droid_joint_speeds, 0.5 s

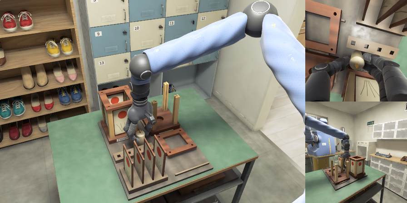R joints 113 23 -118 103 -67 16 78, 762 -60 74, 0 0 -100, 0 100 0, 33, tips 0 -28 177, 15 28 178, -15 27 179. Torso joints 643. Base. Camera 67 369 880, 65 -46 -61, -56 -83 2

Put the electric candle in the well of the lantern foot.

[0.00, 0.00, 0.00, 0.00, 0.00, 0.00, 0.00, 0.90, 0.000, 0.021, -0.010, 0.000, -0.015, -0.006, 0.000, -0.013, -0.006, 0.000, 0.000, 0.000, 0.000]
